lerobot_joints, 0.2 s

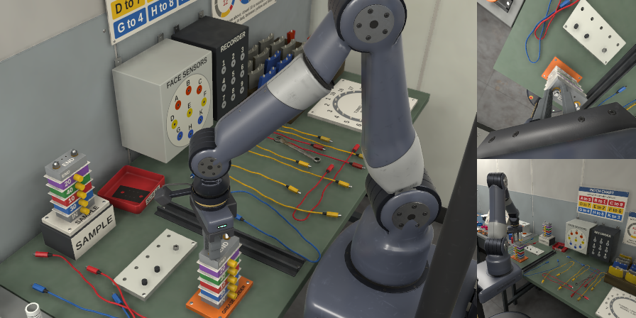R joints -34 23 109 -1 48 161, 347 193 166, 1 0 -100, 81 -59 1, 20. Torso joints 516. Base. Camera -93 826 943, 42 -69 -59, -85 -52 1
{"j1.pos": -34.0, "j2.pos": 23.2, "j3.pos": 109.0, "j4.pos": -0.5, "j5.pos": 47.6, "j6.pos": 160.6, "grip.pos": 18, "t1.pos": 516.1, "forward.pos": 0.0, "left.pos": 0.0, "turn_left.pos": 0.0}

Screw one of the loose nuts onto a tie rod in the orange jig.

{"j1.pos": -33.9, "j2.pos": 23.2, "j3.pos": 109.1, "j4.pos": -0.4, "j5.pos": 47.4, "j6.pos": 139.9, "grip.pos": 18, "t1.pos": 516.1, "forward.pos": 0.0, "left.pos": -0.1, "turn_left.pos": 0.0}
